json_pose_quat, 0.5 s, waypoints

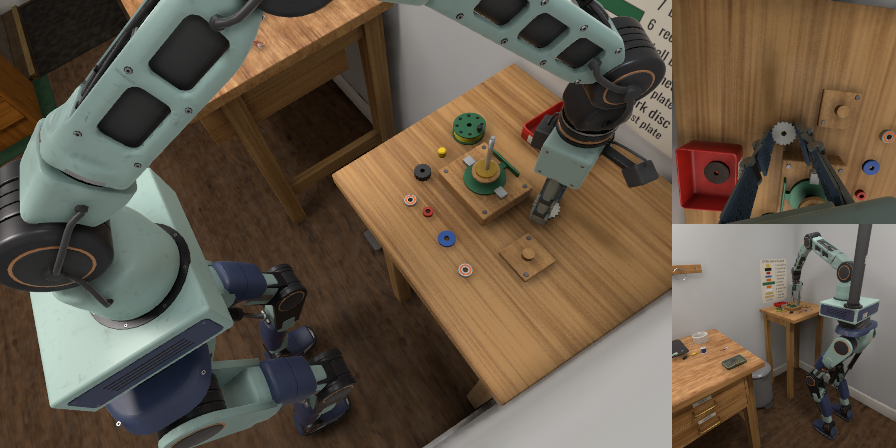R 605 -172 844, 0 0 -100, -93 -37 0, 39. Base. Camera 246 -355 1479, 8 48 -87, 85 -49 -19
{"arm": {"position": [0.605, -0.172, 0.844], "rotation": [0.002, 0.828, -0.560, 0.001], "gripper": 0.039}, "base": [0.000, 0.000, 0.000]}

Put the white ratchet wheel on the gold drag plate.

{"arm": {"position": [0.595, -0.155, 0.976], "gripper": 0.031}}
